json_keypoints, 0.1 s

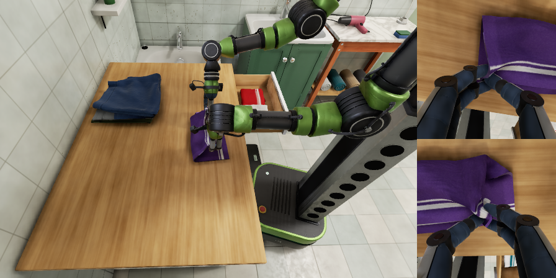R 551 45 917, 5 2 -100, 37 -93 0, 0, tips 0 -10 145, 12 4 146, -12 4 146. L 477 234 917, 0 0 -100, 43 -90 0, 0, tips 0 6 144, 12 -3 146, -12 2 144. Base. Camera 380 705 1564, 15 -60 -78, -96 -28 3
{"right": {"points": [545.7, 43.3, 1037.0, 547.7, 54.6, 917.1, 555.2, 36.1, 917.2], "thumb": [0.0, -10.4, 145.4], "index": [11.5, 4.0, 146.4], "middle": [-11.5, 3.6, 146.4]}, "left": {"points": [477.0, 234.0, 1037.2, 481.6, 225.0, 917.3, 473.0, 243.1, 917.2], "thumb": [0.0, 5.9, 143.9], "index": [11.5, -3.3, 146.3], "middle": [-11.5, 1.5, 144.2]}, "base": [0.0, 0.0, 0.000]}

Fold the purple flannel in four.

{"right": {"points": [535.1, 38.2, 1021.3, 534.1, 48.0, 901.3, 541.6, 29.5, 901.3], "thumb": [0.0, 14.2, 131.8], "index": [11.5, -13.9, 136.9], "middle": [-11.5, -13.9, 137.4]}, "left": {"points": [461.8, 226.7, 1021.5, 466.4, 217.6, 901.5, 457.6, 235.6, 901.5], "thumb": [0.0, -14.4, 132.1], "index": [11.5, 14.4, 136.4], "middle": [-11.5, 13.0, 138.0]}, "base": [-0.2, -0.1, 0.000]}
